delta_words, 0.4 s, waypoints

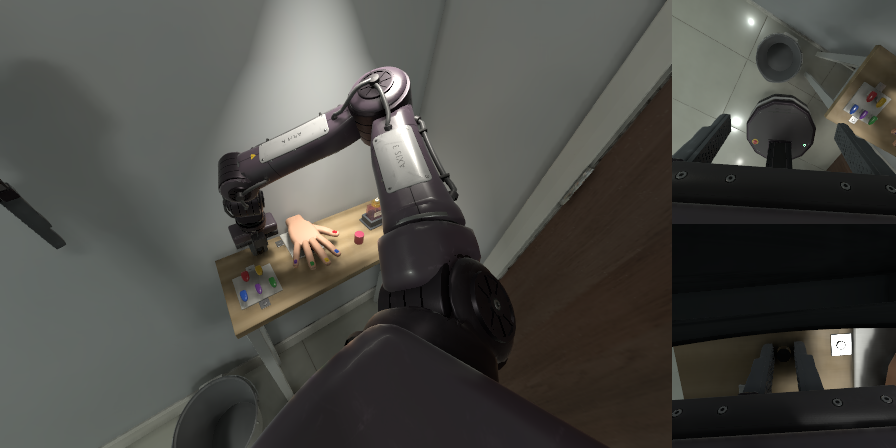R -224 494 443, -12 97 19, 85 0 53, 21. L -393 203 150, 0 100 0, 55 0 83, 110. Base. Head -57 41. Camera 1310, 0 67 75, 100 0 0

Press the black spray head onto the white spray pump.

R up 7 close 20 L right 0 tipaway 0 B500500500 E501500
